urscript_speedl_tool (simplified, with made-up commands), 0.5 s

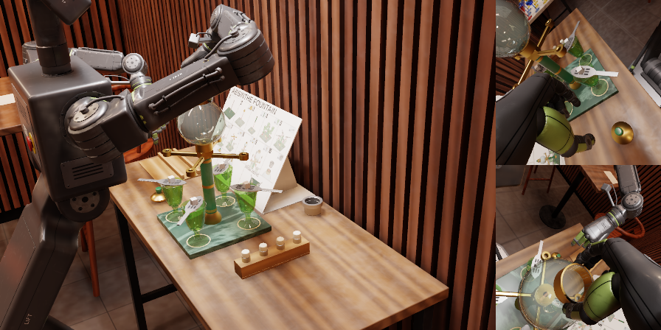R -161 467 1414, 0 100 -1, -80 1 60, 51, tips 12 12 124, 23 79 125, 6 78 125, -10 40 59, -21 41 54. L -334 644 1587, 0 100 0, -49 0 87, 30, tips 15 -16 125, 15 -78 126, 7 -44 74, -10 -40 66, -21 -39 60. Base. Camera 858, -3 43 90, 100 7 0

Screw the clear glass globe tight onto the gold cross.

right: speedl(in_tool([-0.001, -0.001, 0.002, -0.01, -0.01, 1.79]), a=5)
right: rq_move(158)
right: set_thumb([0.003, 0.000, 0.000])
right: set_index([0.000, 0.000, 0.000])
right: set_middle([0.000, 0.000, 0.000])
right: set_ring([-0.002, 0.003, -0.006])
right: set_little([0.000, 0.001, -0.003])
left: speedl(in_tool([0.000, -0.001, 0.000, 0.00, 0.00, 0.00]), a=5)
left: rq_move(175)
left: set_thumb([0.000, 0.000, 0.000])
left: set_index([0.000, 0.000, 0.000])
left: set_middle([0.000, 0.000, 0.000])
left: set_ring([0.000, 0.000, 0.000])
left: set_little([0.000, 0.000, 0.000])
set_base([0.000, 0.000, 0.000])
